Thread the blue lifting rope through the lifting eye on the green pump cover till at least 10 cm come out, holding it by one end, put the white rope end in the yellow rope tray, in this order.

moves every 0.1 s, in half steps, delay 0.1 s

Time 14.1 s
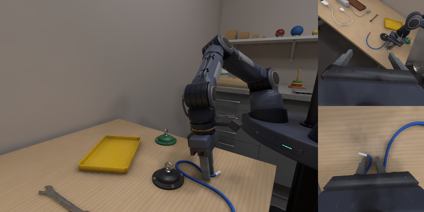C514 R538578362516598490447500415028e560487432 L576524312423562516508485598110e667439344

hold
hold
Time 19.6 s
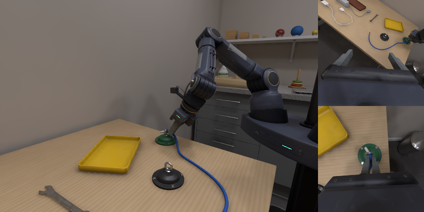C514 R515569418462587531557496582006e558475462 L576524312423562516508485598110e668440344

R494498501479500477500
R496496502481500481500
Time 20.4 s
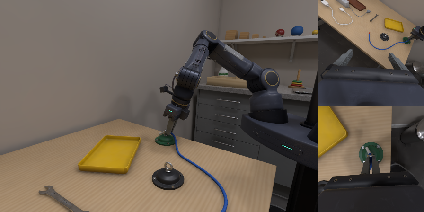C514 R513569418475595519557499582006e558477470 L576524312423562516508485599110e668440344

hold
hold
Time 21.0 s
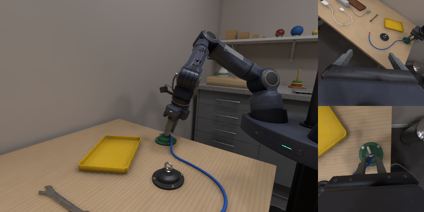C514 R513569418475595519557499582028e558477470 L576524312423562516508485599110e668440344

R502484501e500500507
R503472500
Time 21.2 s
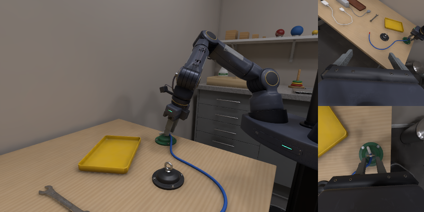C514 R513568418475595519557499582028e558477471 L576524312423562516508485599110e667439344

R504468501
R504472501 L502500501
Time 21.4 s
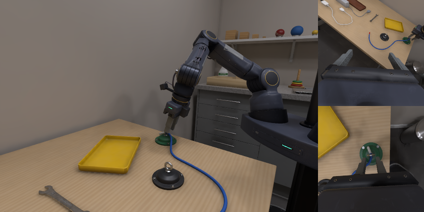C514 R514565418475595519557499582028e558475471 L576524312423562516508485599110e667439344

R502482501
R502494501
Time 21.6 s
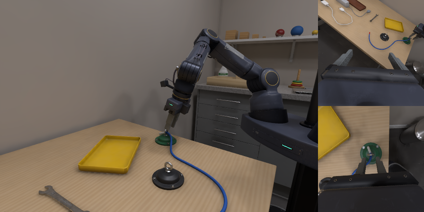C514 R514562418475595519557499582028e559474472 L576524312423562516508485598110e667439344

hold
hold
R495500504494494491500
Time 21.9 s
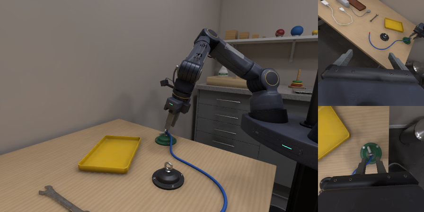C514 R514563418475595519557499582028e559474472 L576524312423562516508485598110e667439344

R491500506490488480500
R485502511484480471500
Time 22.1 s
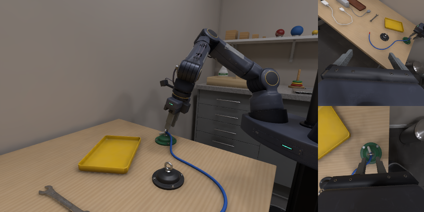C514 R513563418479596516555498584028e558476474 L576524312423562516508485598110e667439344

R482502511482476464500
R479502515478474462500
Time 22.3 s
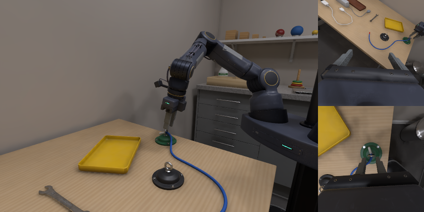C514 R511563419489599509548497588028e556480478 L576524312423562516508485598110e667439344

R482502511480474463500
R485504511484480471500
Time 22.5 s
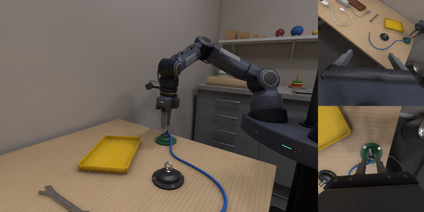C514 R509563421503600501539498592028e554486480 L576524312423562516508485599110e667439344

R490510507488486479500
R496520505494492488500
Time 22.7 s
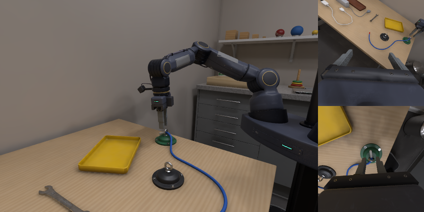C514 R507564422513599496533499594028e552490479 L576524312423562516508485599110e667439344

R500532503
R502536501
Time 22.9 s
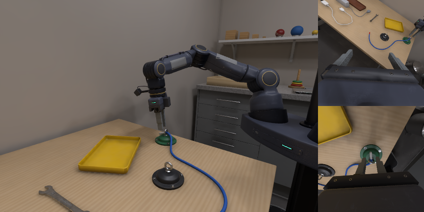C514 R507566422517598495530500595028e551493479 L576524312423562516508485599110e667439344

R502534501500500500471
R502520501
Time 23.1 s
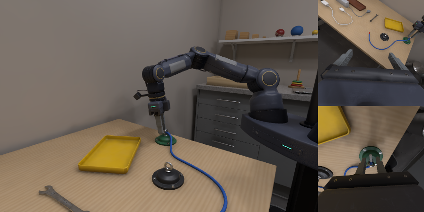C514 R507570422517598495530499595028e551494479 L576524312423562516508485599110e667439344

hold
hold
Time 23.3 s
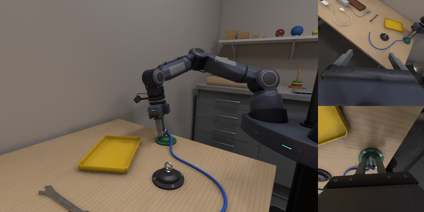C514 R507572422517598495530500595028e550495479 L576524312423562516508485599110e667439344

hold
hold
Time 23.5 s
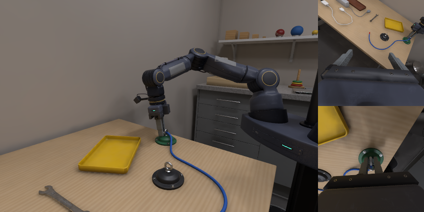C514 R507572422517598495530500595008e550495479 L576524312423562516508485599110e667439344

hold
hold
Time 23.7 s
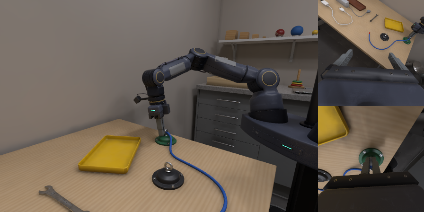C514 R507572422517598495530500595007e550495479 L576524312423562516508485599110e667439344

R486494512499498502500
R472488522499496504500
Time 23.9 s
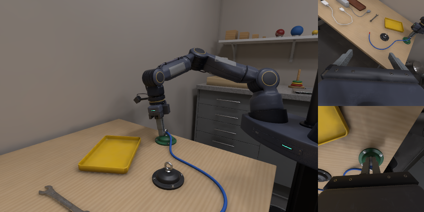C514 R507572422517598495530500595007e550495479 L576524312423562516508485599110e667439344

R459486532499492514500
R452488539500486527500e507492528
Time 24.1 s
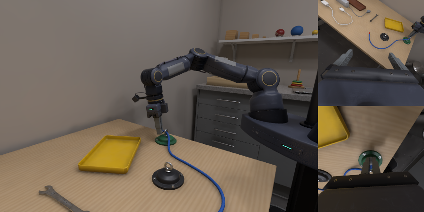C514 R503571425515599495528501596007e551494480 L576524312423562516508485599110e667439344

R443488545501480533500
R434486546501478536500
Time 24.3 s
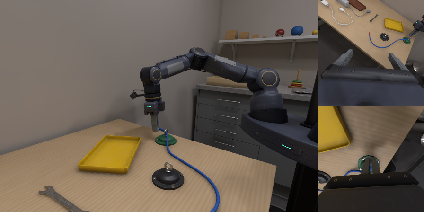C514 R498570429505600496523503597007e552494484 L576524312423562516508485598110e667439344

R426482540501474536500
R420478528502472534500
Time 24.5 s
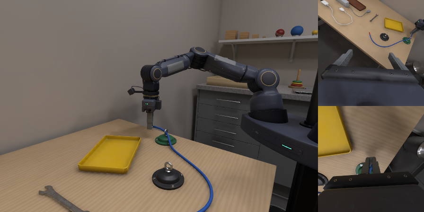C514 R490569433492600496514505599007e553492486 L576524312423562516508485599110e667439344

R418472500505472531500
R421468469507470528500
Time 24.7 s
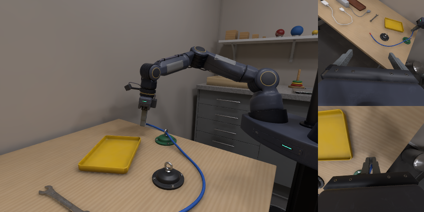C514 R481566436481598495503505600007e552493485 L576524312423562516508485599110e667439344

R429464438508468523500
R440466419510470517500
